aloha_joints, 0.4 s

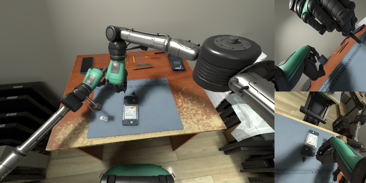R joints 93 -3 -94 52 112 -96 -109, 480 62 848, 15 -11 -98, -96 24 -17, 0, tips 16 37 124, 21 50 122, 4 48 119, -9 33 67, -19 34 62. L joints 10 39 -23 106 -14 -4 41, 578 161 825, 74 -24 -63, -54 37 -76, 10, tips 17 -29 107, 18 -65 108, 7 -44 74, -10 -41 65, -21 -40 59. Torso joints 217. Base. Head 0 44. Camera 148 1 1257, 60 0 -80, 0 -100 0
[0.172, 0.673, -0.394, 1.845, -0.241, -0.064, 0.720, 0.11, 0.017, -0.029, 0.107, 0.018, -0.065, 0.108, 0.007, -0.044, 0.074, -0.010, -0.041, 0.065, -0.021, -0.040, 0.059, 1.618, -0.048, -1.645, 0.906, 1.946, -1.677, -1.909, 0.00, 0.016, 0.037, 0.124, 0.021, 0.050, 0.122, 0.004, 0.048, 0.119, -0.009, 0.033, 0.067, -0.019, 0.034, 0.062, 0.217, 0.000, 0.000, 0.000, 0.003, 0.766]

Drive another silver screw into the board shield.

[0.171, 0.673, -0.393, 1.845, -0.240, -0.063, 0.721, 0.11, 0.017, -0.029, 0.107, 0.018, -0.065, 0.108, 0.007, -0.044, 0.074, -0.010, -0.041, 0.065, -0.021, -0.040, 0.059, 1.615, -0.077, -1.648, 0.872, 1.925, -1.709, -1.973, 0.00, 0.016, 0.044, 0.122, 0.020, 0.047, 0.121, 0.005, 0.046, 0.118, -0.009, 0.032, 0.068, -0.019, 0.033, 0.063, 0.217, 0.000, 0.000, 0.000, 0.004, 0.766]
